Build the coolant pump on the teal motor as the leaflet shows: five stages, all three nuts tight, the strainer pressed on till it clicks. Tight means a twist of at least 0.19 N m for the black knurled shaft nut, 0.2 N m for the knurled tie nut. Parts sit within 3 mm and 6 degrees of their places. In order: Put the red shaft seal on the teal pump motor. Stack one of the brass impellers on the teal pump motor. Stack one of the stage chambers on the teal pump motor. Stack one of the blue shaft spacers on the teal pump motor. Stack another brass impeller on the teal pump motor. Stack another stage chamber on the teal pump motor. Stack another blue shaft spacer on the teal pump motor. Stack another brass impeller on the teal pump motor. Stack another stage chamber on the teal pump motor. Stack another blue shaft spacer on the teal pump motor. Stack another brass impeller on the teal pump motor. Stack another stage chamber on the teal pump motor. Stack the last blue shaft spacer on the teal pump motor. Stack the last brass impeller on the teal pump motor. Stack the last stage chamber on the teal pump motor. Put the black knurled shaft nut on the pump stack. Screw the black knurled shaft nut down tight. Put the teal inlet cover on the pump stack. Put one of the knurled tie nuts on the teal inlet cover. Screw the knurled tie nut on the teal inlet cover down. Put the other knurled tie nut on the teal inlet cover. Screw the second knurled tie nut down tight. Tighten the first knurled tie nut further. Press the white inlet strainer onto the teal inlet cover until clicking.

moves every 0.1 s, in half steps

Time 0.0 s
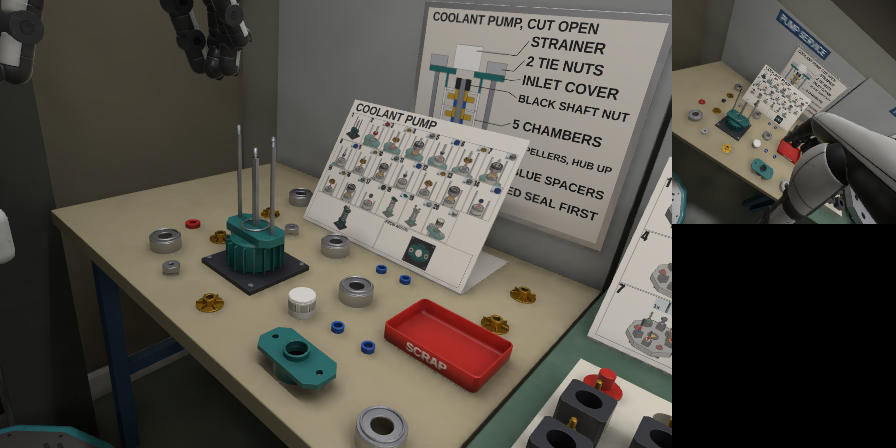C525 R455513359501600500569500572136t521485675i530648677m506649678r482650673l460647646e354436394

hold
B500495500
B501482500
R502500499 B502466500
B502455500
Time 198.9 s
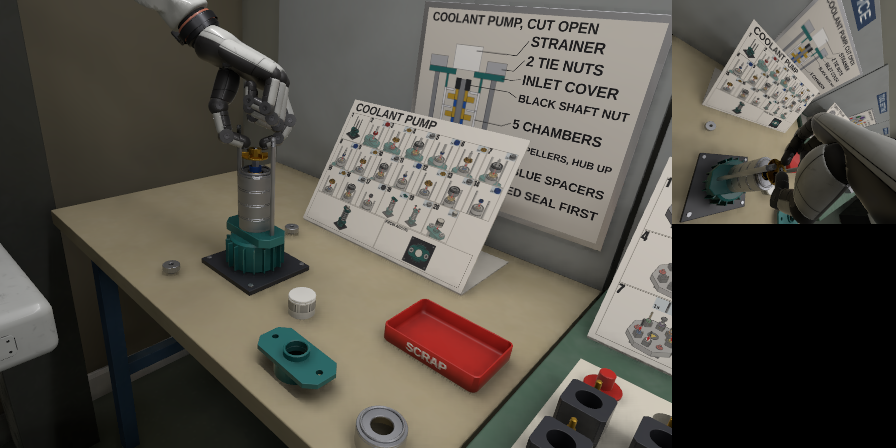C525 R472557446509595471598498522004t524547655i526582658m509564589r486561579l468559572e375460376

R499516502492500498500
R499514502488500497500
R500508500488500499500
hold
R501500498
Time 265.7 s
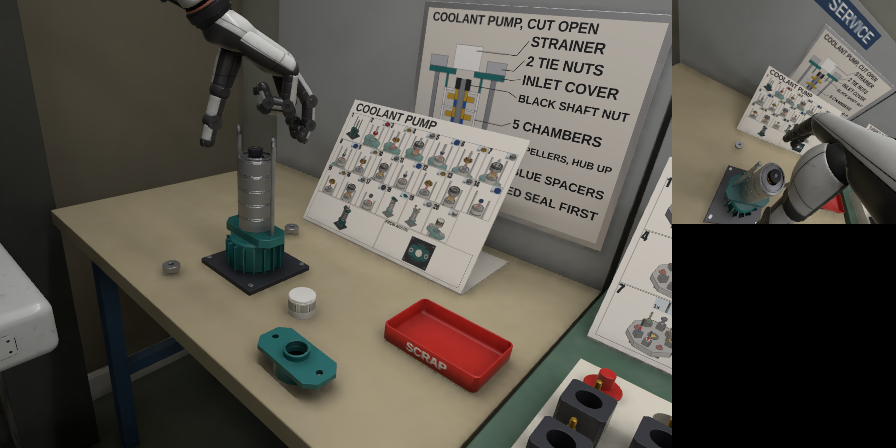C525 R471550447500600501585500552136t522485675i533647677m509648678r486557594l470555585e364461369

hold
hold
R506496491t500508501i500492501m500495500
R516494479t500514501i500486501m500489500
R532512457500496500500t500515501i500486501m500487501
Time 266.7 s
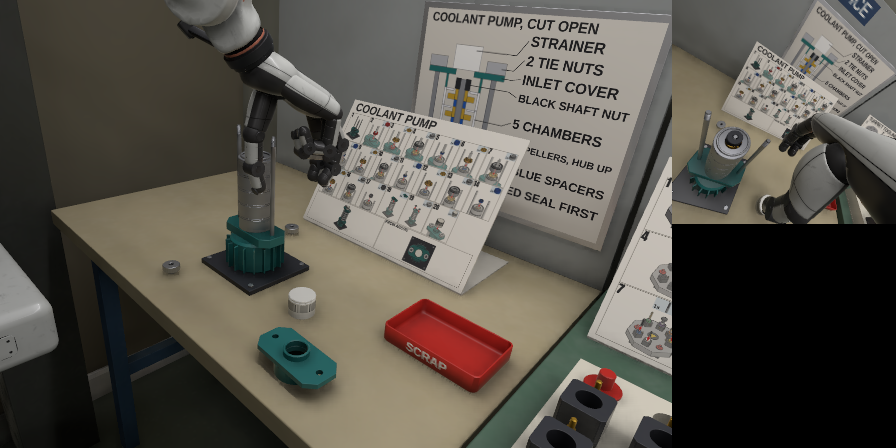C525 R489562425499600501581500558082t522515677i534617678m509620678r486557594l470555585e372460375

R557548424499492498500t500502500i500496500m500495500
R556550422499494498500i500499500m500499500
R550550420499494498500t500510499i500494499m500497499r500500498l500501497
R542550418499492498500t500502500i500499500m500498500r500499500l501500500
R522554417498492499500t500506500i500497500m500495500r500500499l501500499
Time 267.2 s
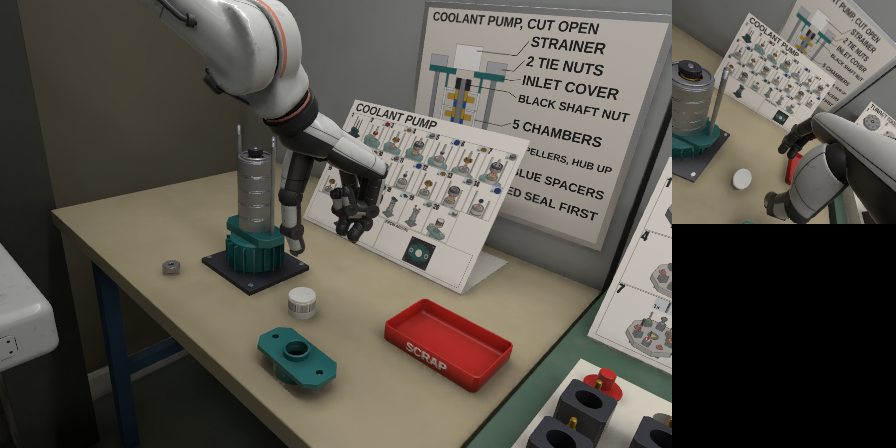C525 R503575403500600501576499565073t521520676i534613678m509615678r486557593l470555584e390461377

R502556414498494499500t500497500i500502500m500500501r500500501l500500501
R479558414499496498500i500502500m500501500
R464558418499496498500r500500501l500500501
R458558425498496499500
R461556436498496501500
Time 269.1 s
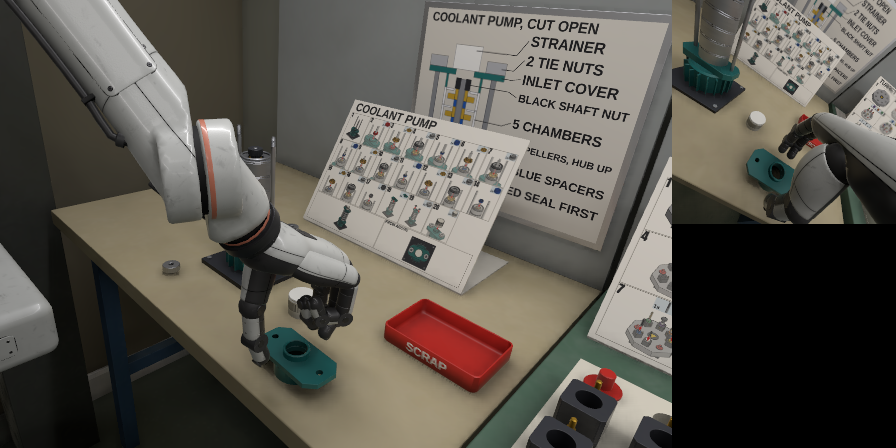C525 R494598377500600500573500568076t521518676i534615678m509615678r486557594l470556585e401464369

R505512505
R506522508499500498500
R507524506
R503522503
R499516502
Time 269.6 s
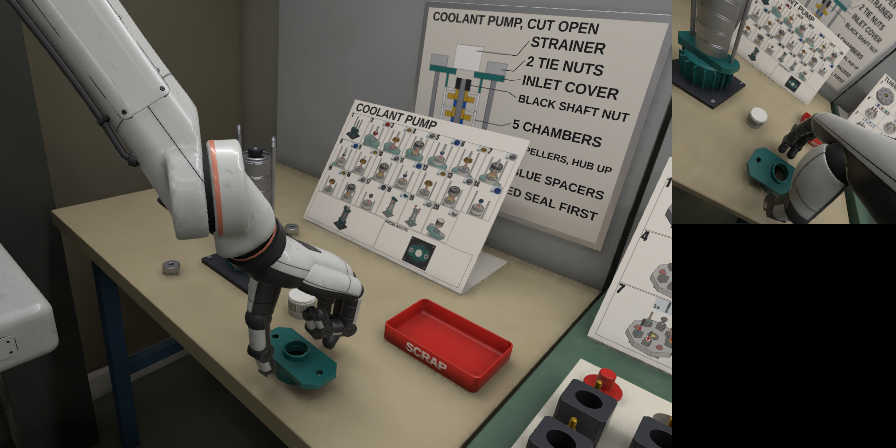C525 R496604378501600500573500568076t521518676i534615678m509615678r486557594l470556585e405465369

R498508501
hold
hold
Rt500503500i500497500m500497500
Rt500506500i500495500m500495500
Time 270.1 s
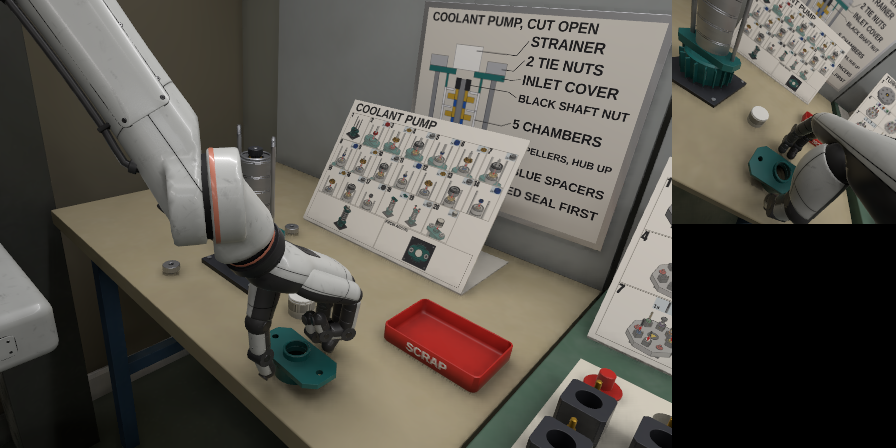C525 R496605378501600500573499568073t521519676i534613678m509613678r486557594l470556585e406466369

Ri500495500
Rt500504500i500495500m500495500
Rt500504500i500495500m500495500
Ri500495500m500495500
Rt500503500i500495500m500495500
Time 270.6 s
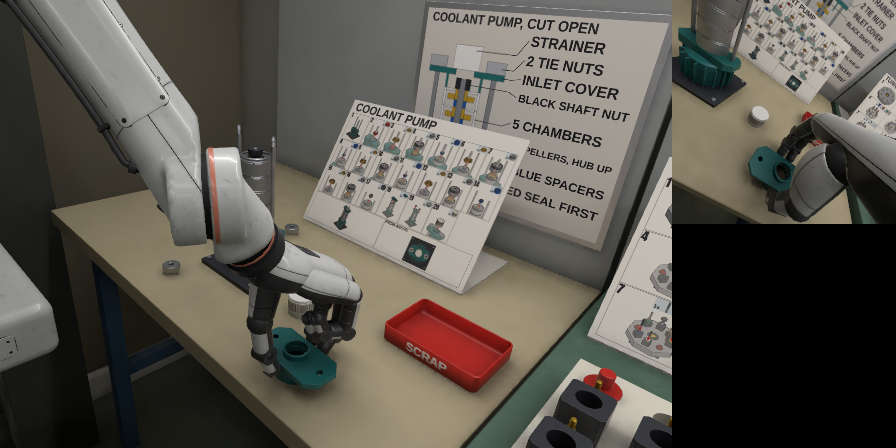C525 R496605378501600500573499568059t522526676i534605678m509606678r486557594l470556585e406466369

Rt500504500i500496500m500495500
Rt500505500i500498500m500498500l500500499
Rt501517497i499494499m500494498r500501496l501501497
Rt502528494i499488497m499489496r500500496l501501496
Rt502529493i499487497m499487496r500500496l501501496
Rt502530493i499484497m499485496r500500496l501501497
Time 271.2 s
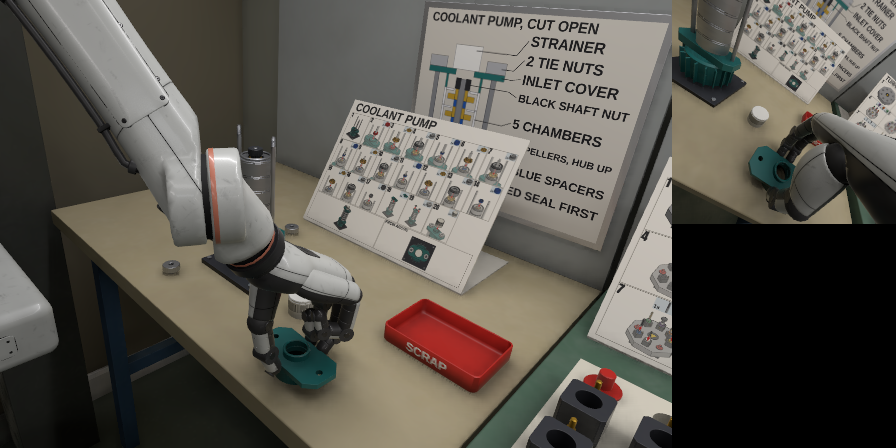C525 R496605378501600500573499568054t522528676i534604678m509604678r486557589l470557580e406466369

Rr500500496l501501497
Rm500485496r500501496l500501497
Rr500501496l500500497
Rr500501496l500501497
R500496500
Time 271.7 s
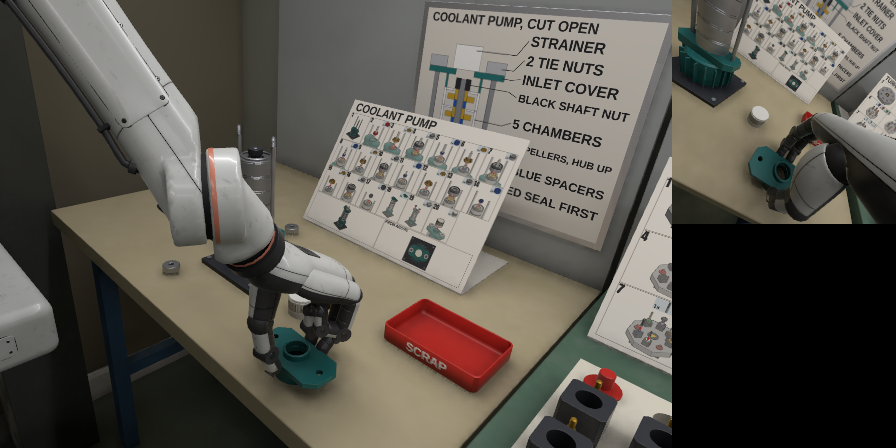C525 R496605378501600500573499568054t522528676i534603678m509604678r486558583l470558575e406466369

R500482500r499501497l500501497
R500466500
R497448503r499502498
R496438507
R493434519
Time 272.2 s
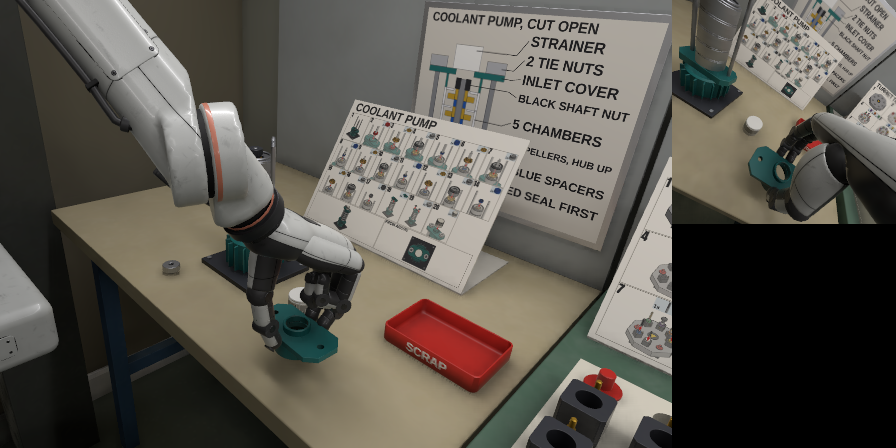C525 R495593379502600500573499568054t521528676i534603678m509604678r486560580l469559573e399463370

R489434534
R482428551
R477420562
R474414568500498500500
R473416569
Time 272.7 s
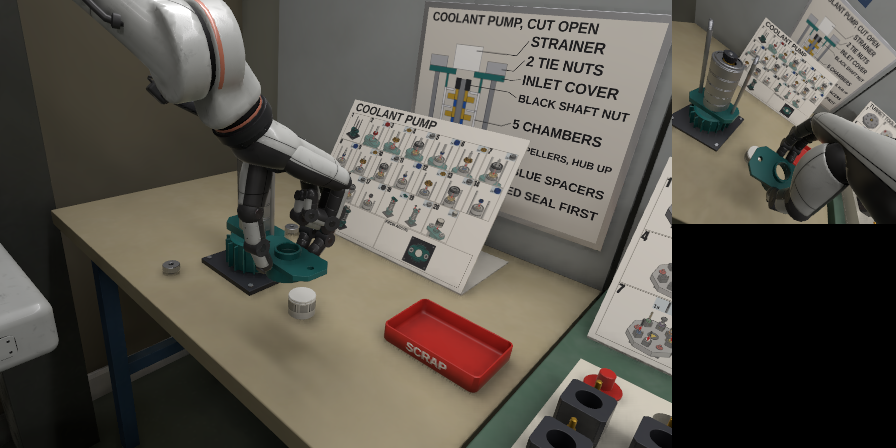C525 R490572395502600499573499569054t521528676i534603678m509604678r486560580l469559573e380460376

R475414572501498502500
R475416570
R475414570501498502500
R476414568502496501500
R477414570
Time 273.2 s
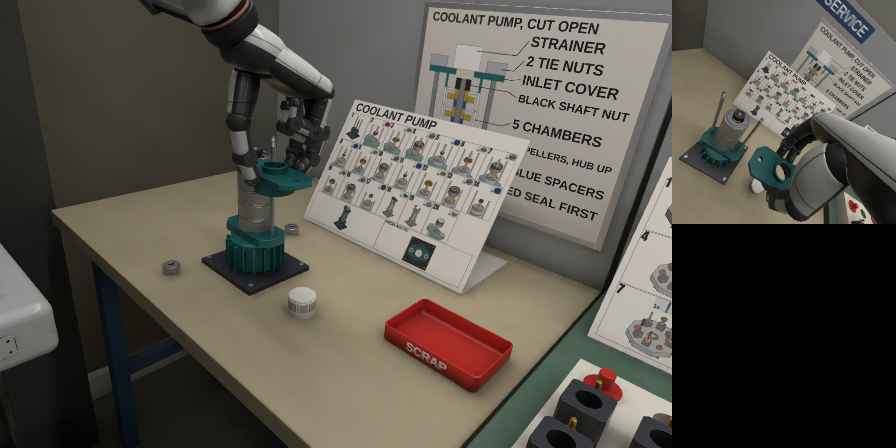C525 R483550414502600499571499570054t521528676i534603678m509604678r486560580l469559573e364460375

R477414570
R475418572
R473426578501498502500
R469452587502496501500
R467482595
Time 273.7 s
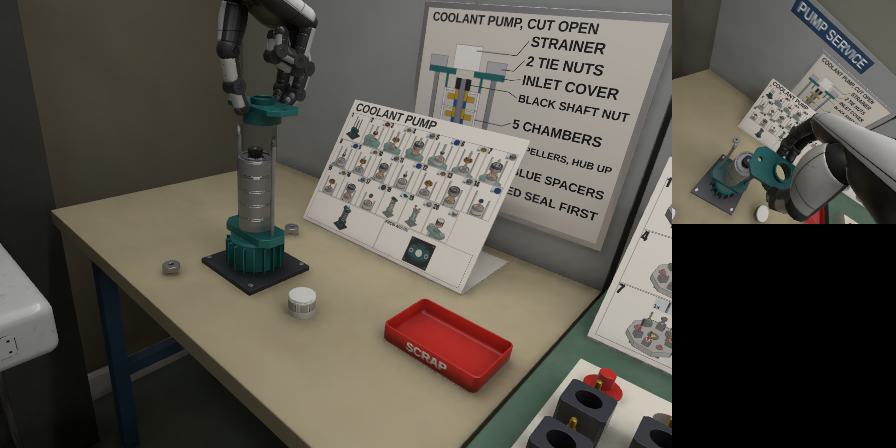C525 R475532436501600499570500571054t521528676i534603678m509604678r486560580l469559573e359461370

R470518583
R478546567
R489552534504498501500
R495542509
R499524498
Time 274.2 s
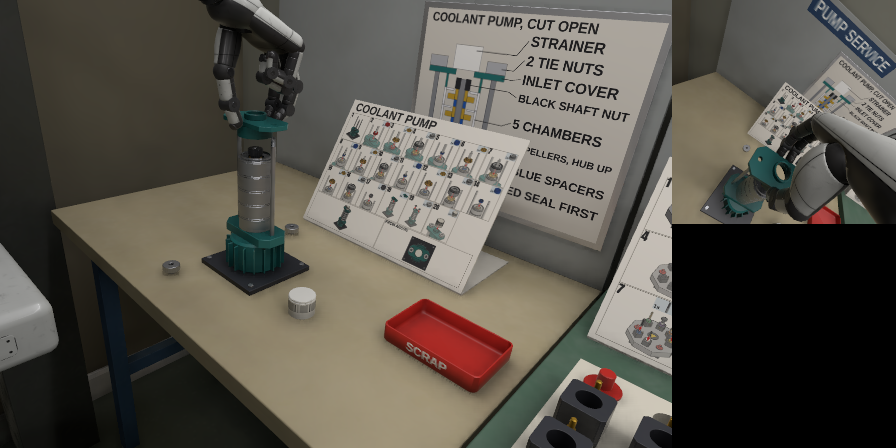C525 R471543448500600500570500572054t521528676i534603678m509604678r486560580l469559573e363461369

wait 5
R501498498
hold
R501498498
hold
Rt503530493i498485497r500501499
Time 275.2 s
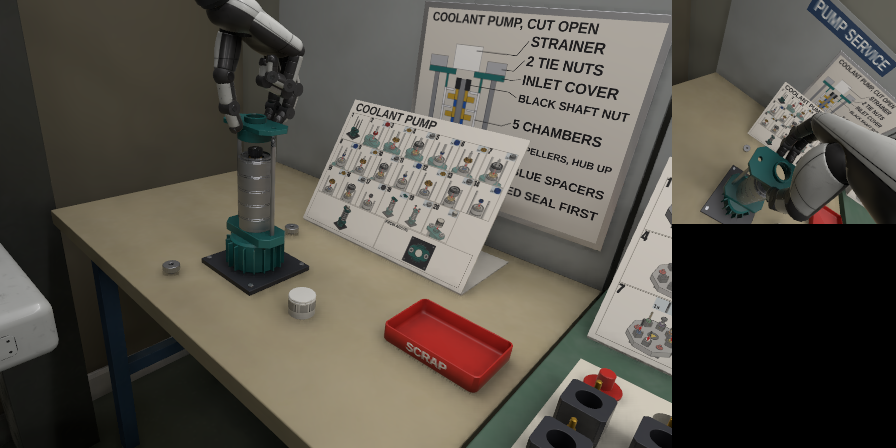C525 R471543447501600501570499572054t521528676i534603678m509604678r486560580l469559573e363461370

hold
R501502498498500499500
R501506498498502499500
R500510500498502499500
R500510500
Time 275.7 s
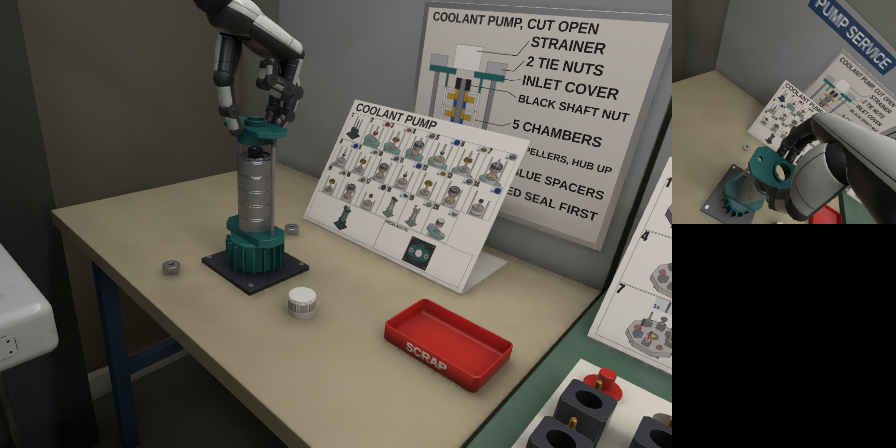C525 R471545447501600499571500571054t522528676i534603678m509604678r486561579l469559572e363460370

R500508500
R501506498
R501504498
hold
hold
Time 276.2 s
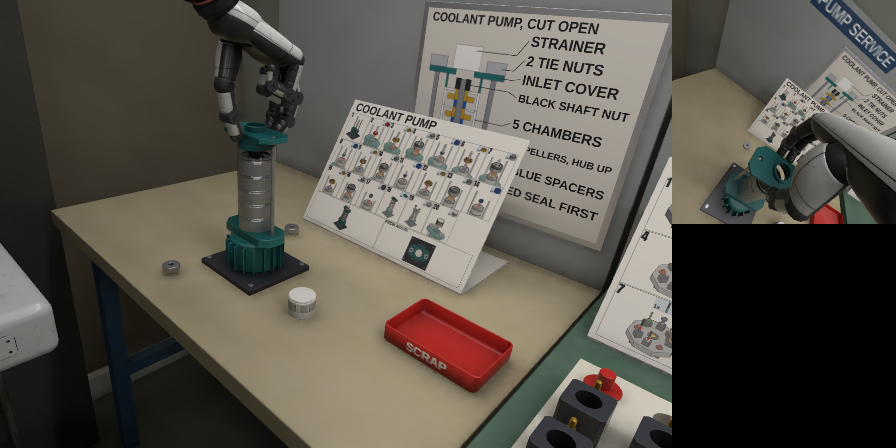C525 R471547447501600499570500571054t522528676i534603678m509604678r486561579l469559572e364460370

hold
R498502499
R498506499
R501508498
R501510498
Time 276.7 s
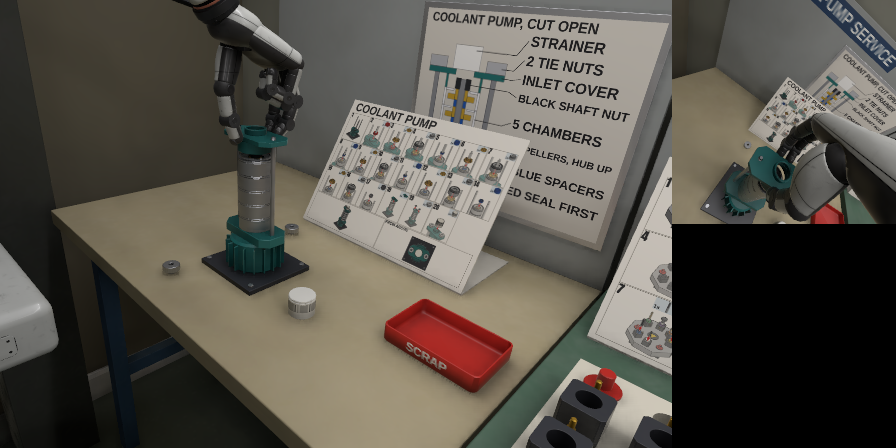C525 R471548447501600499570500571054t522528676i534603678m509604678r486561579l469559572e364460370

R501512498
R500512500
R500510500
R501506498
R501502498
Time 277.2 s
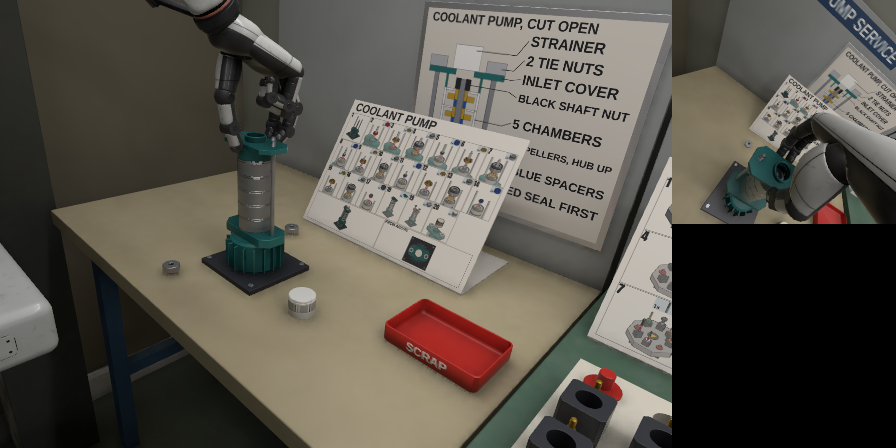C525 R471551447501600499570500571054t522528676i534603678m509603678r486561579l469559572e365460370

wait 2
Rt501515498i499492499m500492498
Rt500499500i500499500m500499500
Ri500501500m500501500
R498502499t500499500i500502500m500502500
Rt500499500i500502500m500502500
Rt500498500i500503500m500503500
Rt500493500i500508500m500508500r500500504l500498504
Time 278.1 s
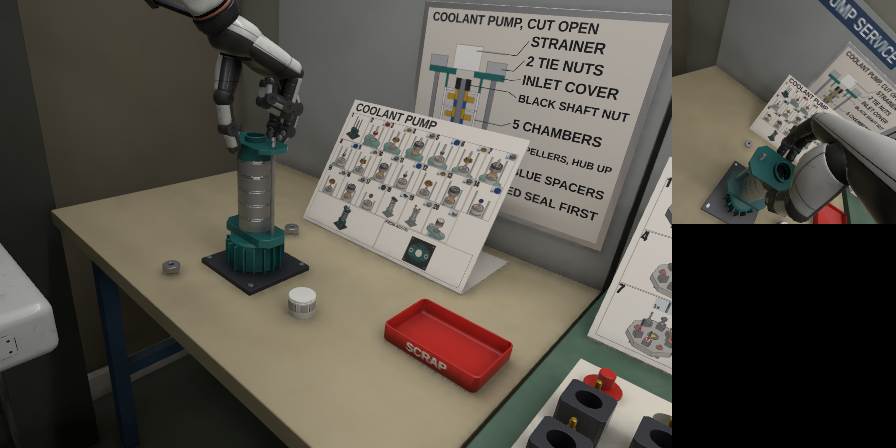C525 R471551447501600499570500571062t522524677i534608678m509608678r486561580l469559572e365460370

Rt500493500i500508500m500508500r500498505
Rr500497510l501497505
Rl501499506
Ri500501500r500500505l501499505
Rr500500503l501500505
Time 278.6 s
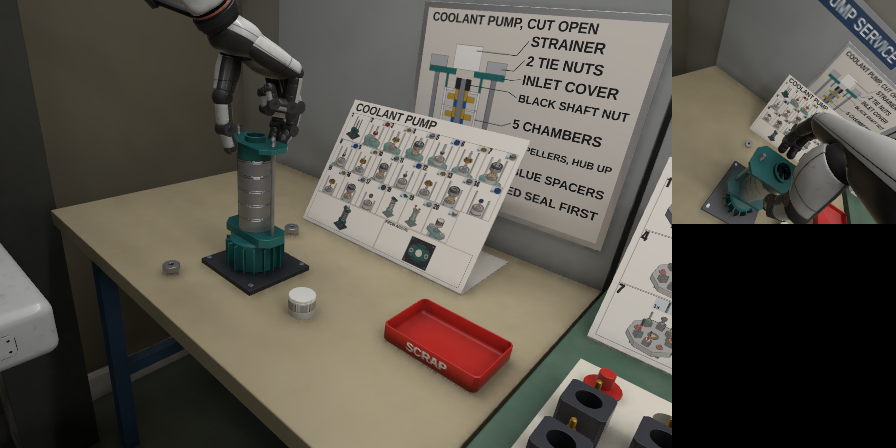C525 R471551447501600499570500571075t522518677i534615678m509615678r486558591l470556581e365460370

R501490498r500500503
R501476498l500500502
R501464498r500499501l500500501
R500460500r500499501
R500468500
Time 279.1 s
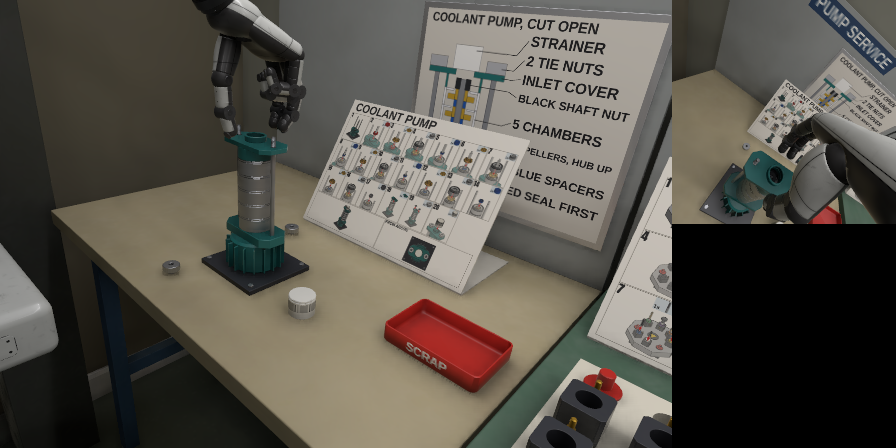C525 R471544447501600499571500571076t522518677i534615678m509615678r486557594l470555584e363460370

hold
hold
R500500500
hold
Rt499499500i499502500m499499499
Rt499492502i497510502m498484493
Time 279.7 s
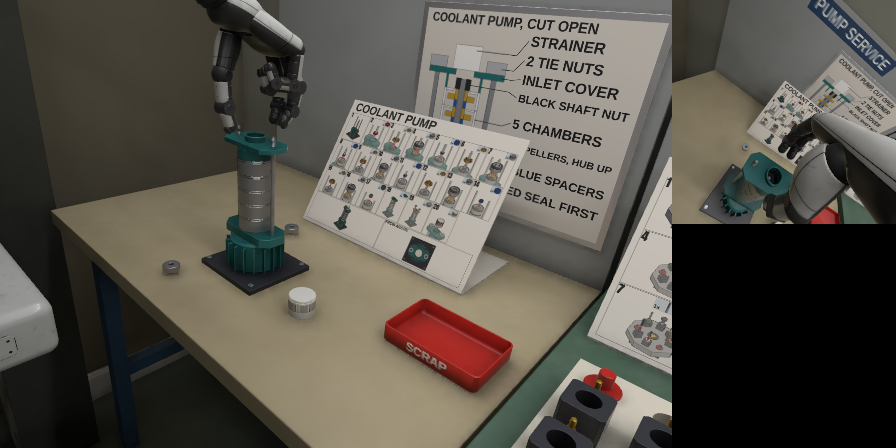C525 R471543447501600499570500571076t522518677i534615678m509614678r486557594l470555584e363461370

Rt499480502i493517502m498463473
Rt501477500i491526499m500454448
Rt501477496i492522496m501468445
hold
Rt500492498i498504498m501496486
